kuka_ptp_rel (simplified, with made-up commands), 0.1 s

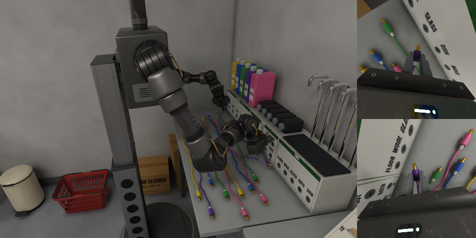R joints 22 19 -50 94 46 -93 58, 534 -253 83, 34 -29 -90, -82 -56 -13, 16. L joints 32 32 -38 87 -65 -66 138, 571 317 84, 41 17 -90, 62 -77 14, 16. Torso joints 927. Base. Camera 16 -959 745, 15 87 -46, 98 -20 -6

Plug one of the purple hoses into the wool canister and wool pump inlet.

R: PTP_REL {A1 -0.95, A2 -1.72, A3 1.90, A4 0.46, A5 -2.77, A6 1.30, A7 -4.14}
R: GRIP(0.0)
L: PTP_REL {A1 0.43, A2 0.41, A3 -1.35, A4 0.72, A5 0.91, A6 1.68, A7 -3.62}
L: GRIP(0.0)
